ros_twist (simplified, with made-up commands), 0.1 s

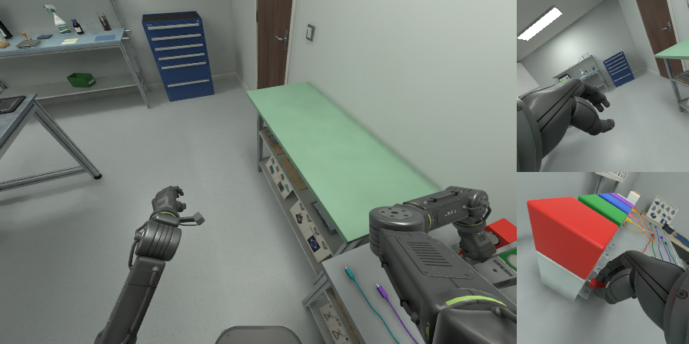R 359 -634 905, 10 -24 -97, -93 -37 0, 7, tips 12 30 104, 19 50 105, 6 50 105, -8 36 47, -18 35 43. L 465 231 1016, 52 -3 -86, -76 -47 -45, 21, tips 12 -22 104, 20 -56 105, 5 -57 105, -8 -34 55, -18 -33 50. Base. Head 0 48. Camera 130 1 1513, 67 0 -74, 0 -100 0

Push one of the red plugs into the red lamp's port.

right_twist: {linear: {x: 0.010, y: -0.009, z: 0.001}, angular: {x: 0.00, y: 0.00, z: 0.00}}
right_gripper: {position: 0.000}
right_thumb: {thumb_x: 0.020, thumb_y: 0.110, thumb_z: -0.100}
right_index: {index_x: -0.010, index_y: -0.060, index_z: -0.040}
right_middle: {middle_x: -0.010, middle_y: -0.060, middle_z: -0.040}
right_ring: {ring_x: 0.000, ring_y: 0.000, ring_z: 0.000}
right_little: {little_x: 0.000, little_y: 0.000, little_z: 0.000}
left_twist: {linear: {x: 0.000, y: 0.000, z: 0.000}, angular: {x: 0.00, y: 0.00, z: 0.00}}
left_gripper: {position: 0.021}
left_thumb: {thumb_x: 0.000, thumb_y: 0.000, thumb_z: 0.000}
left_index: {index_x: 0.000, index_y: 0.000, index_z: 0.000}
left_middle: {middle_x: 0.000, middle_y: 0.000, middle_z: 0.000}
left_ring: {ring_x: 0.000, ring_y: 0.000, ring_z: 0.000}
left_little: {little_x: 0.000, little_y: 0.000, little_z: 0.000}
cmd_vel: {linear: {x: 0.000, y: 0.000}, angular: {z: 0.00}}
head: {pan: 0.00, tilt: 0.00}
